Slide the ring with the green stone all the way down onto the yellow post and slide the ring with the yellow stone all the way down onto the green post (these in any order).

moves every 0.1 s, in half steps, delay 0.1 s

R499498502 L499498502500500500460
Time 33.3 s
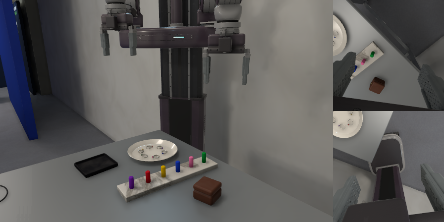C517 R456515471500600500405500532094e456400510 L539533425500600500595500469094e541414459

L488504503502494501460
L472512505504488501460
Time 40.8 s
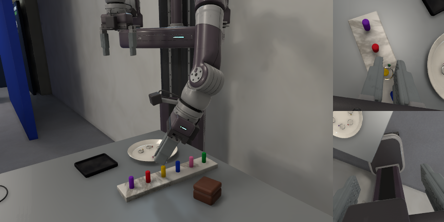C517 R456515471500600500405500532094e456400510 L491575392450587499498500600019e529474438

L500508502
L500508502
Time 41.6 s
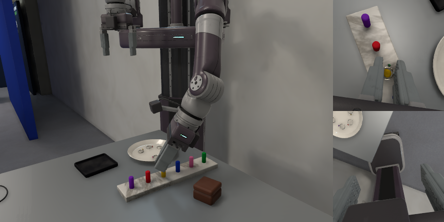C517 R456515471500600500405500532094e456400510 L491580392450587499498500600019e529479438

L499508504
L499508504
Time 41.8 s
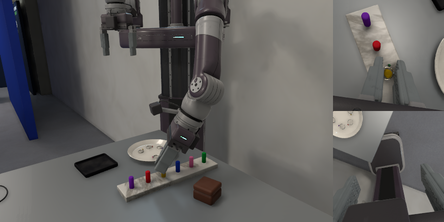C517 R456515471500600500405500532094e456400510 L491581392450587499498500600019e529480438

L500508502
L500508502
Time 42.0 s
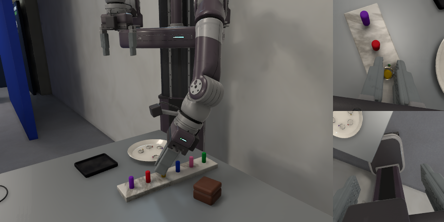C517 R456515471500600500405500532094e456400510 L491583392450587499498500600019e529482439

L500508502
L500506502
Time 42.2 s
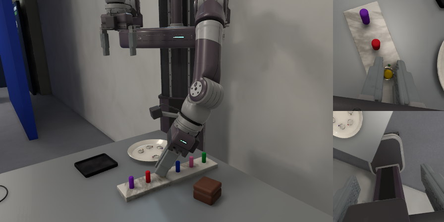C517 R456515471500600500405500532094e456400510 L491583392450587499498500600019e529483439

L500504502
L499502502
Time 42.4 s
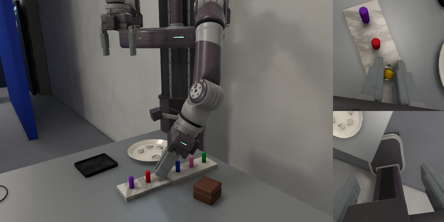C517 R456515471500600500405500532094e456400510 L491585392450587499498500600019e529484439

L499502502
L500504502
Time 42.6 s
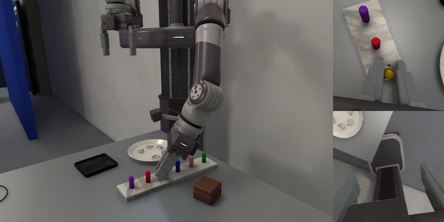C517 R456515471500600500405500532094e456400510 L491585392450587499498500600019e529484439

L500498502
hold
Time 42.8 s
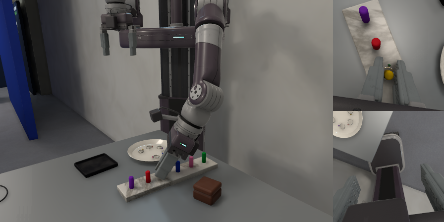C517 R456515471500600500405500532094e456400510 L491585392450587499498500600019e530484439

hold
hold
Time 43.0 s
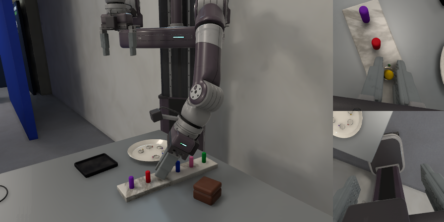C517 R456515471500600500405500532094e456400510 L491585392450587499498500600019e529484439

hold
hold
L499498504500500500510
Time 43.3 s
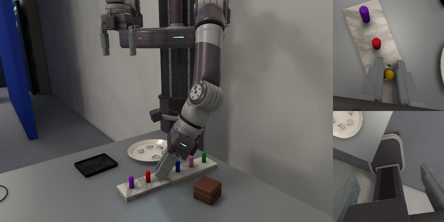C517 R456515471500600500405500532094e456400510 L491585392450587499498500600019e529484439

L501498504500500500509
hold
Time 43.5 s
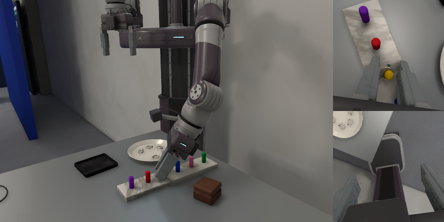C517 R456515471500600500405500532094e456400510 L491585392450587499498500600028e529484439

L500486502
L500470502
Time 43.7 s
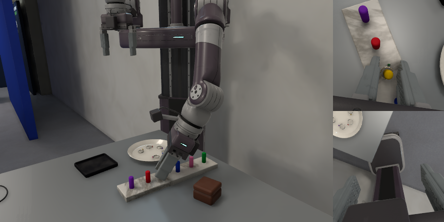C517 R456515471500600500405500532094e456400510 L491583392450587499498500600028e529483439

L499454502
L499444504
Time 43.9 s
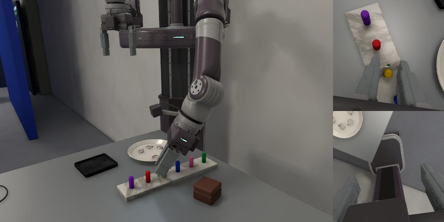C517 R456515471500600500405500532094e456400510 L491579392450587499497500600028e529477438

L499454502
L500478502
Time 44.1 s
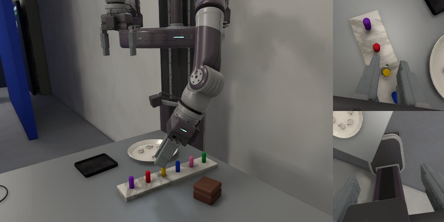C517 R456515471500600500405500532094e456400510 L491574392450587498497500600028e529472438

hold
hold
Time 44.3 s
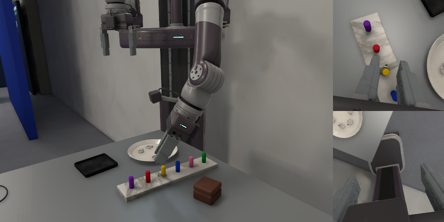C517 R456515471500600500405500532094e456400510 L491573392450587499498500600028e529471438

L497498505500498500500
L489492521500490500500
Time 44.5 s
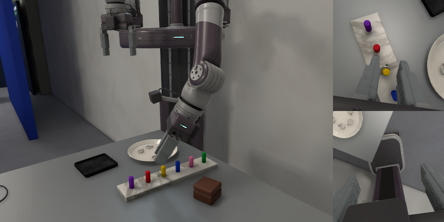C517 R456515471500600500405500532094e456400510 L491574392450587499497500600028e529471438

L480488542500482500500
L470486561500474500500
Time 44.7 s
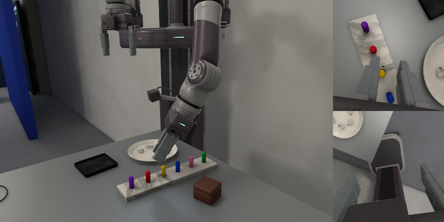C517 R456515471500600500405500532094e456400510 L488572398450586494487500599028e527466439

L463488573500466500500
L462492580500464500500
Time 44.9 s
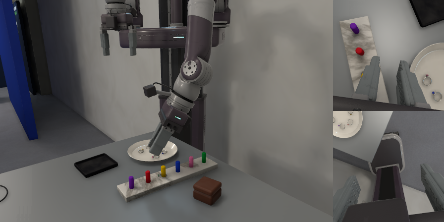C517 R456515471500600500405500532094e456400510 L484571406451586487474500597028e523461442

L465496581500464500500
L464504579502464500500
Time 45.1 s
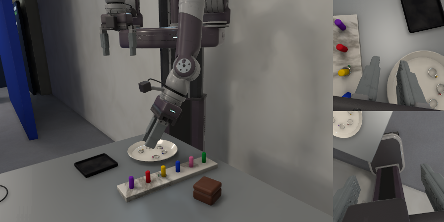C517 R456515471500600500405500532094e456400510 L480571415454586480461500592028e518457449

L466512579502464500500
L467526574500464500500
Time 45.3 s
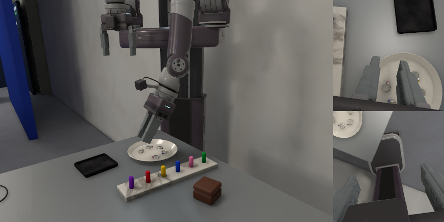C517 R456515471500600500405500532094e456400510 L476573423457587474449500586028e514458457

L474538567500464500500
L485544545500472500500
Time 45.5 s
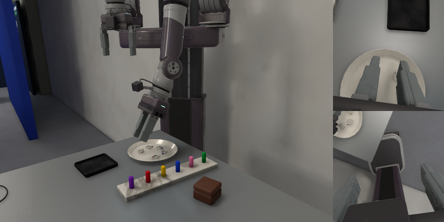C517 R456515471500600500405500532094e456400510 L473576428460587470440500580028e510462466

L494540524500482500500
L499524511
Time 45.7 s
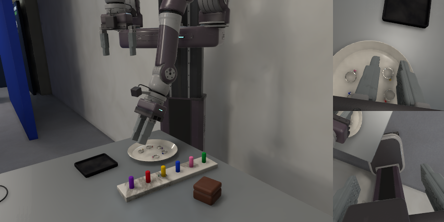C517 R456515471500600500405500532094e456400510 L472581431463587467434500575028e509466469

hold
hold
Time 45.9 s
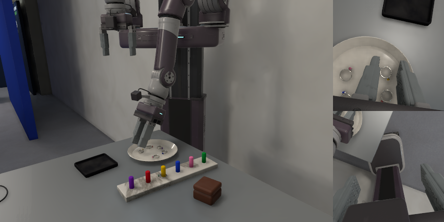C517 R456515471500600500405500532094e456400510 L472582431463587467434500575028e509467470

hold
L500508500
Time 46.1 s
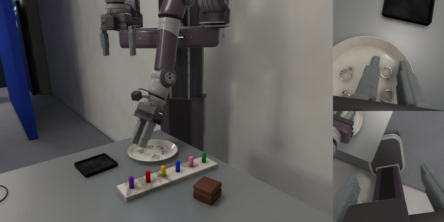C517 R456515471500600500405500532094e456400510 L472582432463587467434500575028e509467470

L500518500
L500518500
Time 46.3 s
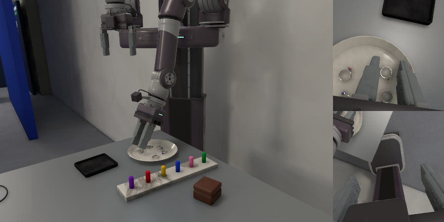C517 R456515471500600500405500532094e456400510 L472585431463587467434500575028e509470469

L500512500
L500508502
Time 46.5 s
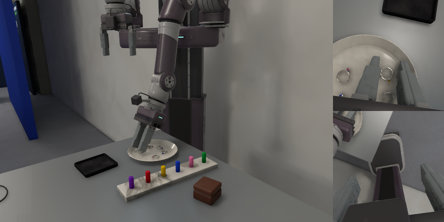C517 R456515471500600500405500532094e456400510 L472586431463587467434500575028e508471469

L500506502
hold
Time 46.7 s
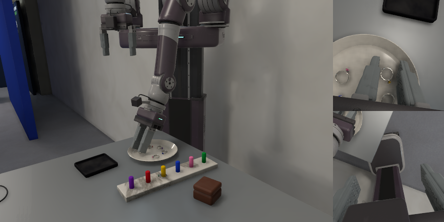C517 R456515471500600500405500532094e456400510 L472587431463587467434500575028e508472469

L502498501
L502498501500500500484
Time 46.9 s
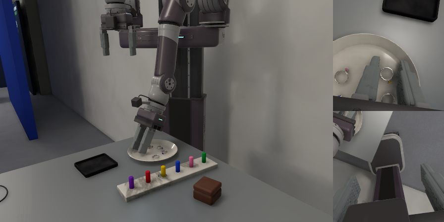C517 R456515471500600500405500532094e456400510 L472587431463587467434500575028e508472469

L500498502
hold
